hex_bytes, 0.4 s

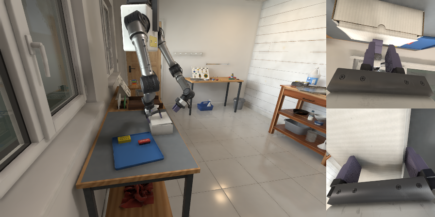R -59 521 1150, 34 94 7, -92 35 -18, 94. L 104 450 1180, -63 77 -12, 19 0 -98, 24. Base. Camera 605, 1 35 94, 100 -2 0

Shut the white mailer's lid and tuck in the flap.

8028067B48008008000007FC7FB7F9800800800BDC800800800
